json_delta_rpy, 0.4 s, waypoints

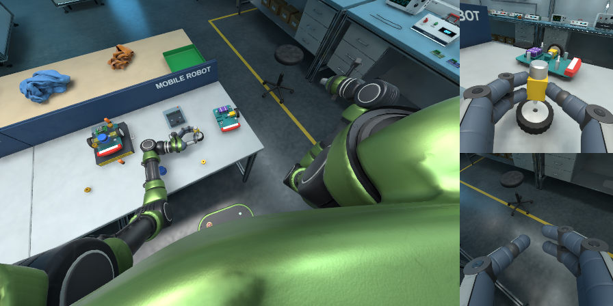R 446 -589 1191, 58 -58 -57, -71 -71 0, 14, tips 0 -16 146, 12 15 147, -12 14 147. L 594 8 928, 49 -86 -15, -87 -50 1, 17, tips 0 18 144, 12 -16 146, -12 -16 146. Base. Camera 92 -22 1633, 41 -14 -90, -33 -94 0

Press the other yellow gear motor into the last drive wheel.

{"right": {"rotation": {"roll": -0.1, "pitch": 0.0, "yaw": 0.0}, "thumb": {"thumb_x": 0.0, "thumb_y": 0.2, "thumb_z": -0.1}, "index": {"index_x": 0.0, "index_y": 0.1, "index_z": 0.0}, "middle": {"middle_x": 0.0, "middle_y": -0.1, "middle_z": 0.0}}, "left": {"position": {"x": -0.1, "y": 0.6, "z": -2.2}, "rotation": {"roll": 0.2, "pitch": 0.1, "yaw": 0.1}, "grip": 0.02, "thumb": {"thumb_x": 0.0, "thumb_y": -31.1, "thumb_z": -17.0}, "index": {"index_x": 0.0, "index_y": 28.9, "index_z": -15.0}, "middle": {"middle_x": 0.0, "middle_y": 29.0, "middle_z": -14.9}}, "base": {"forward": -0.1, "left": 0.1, "turn_left": 0.0}}
